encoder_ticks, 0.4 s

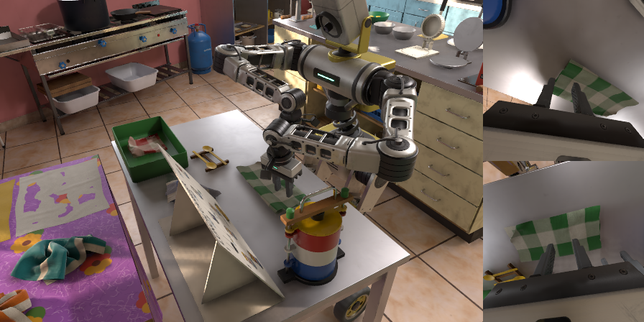R joints 99 5 -100 113 -90 80 -69, 304 44 107, 9 -2 -100, 7 100 -1, 35. L joints 83 42 -88 108 93 -91 -101, 385 143 89, -16 -3 -99, 23 -97 0, 33. Torso joints 427. Base. Camera 920 800 757, -43 -71 -56, -84 53 -4
3177,2105,905,3329,1026,2957,1264,35,2988,2524,1049,3277,3108,1013,903,33,427,0,0,2048

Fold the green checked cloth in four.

3141,1974,882,3202,1005,2952,1289,35,2984,2489,1024,3227,3111,1018,740,33,426,0,0,2048
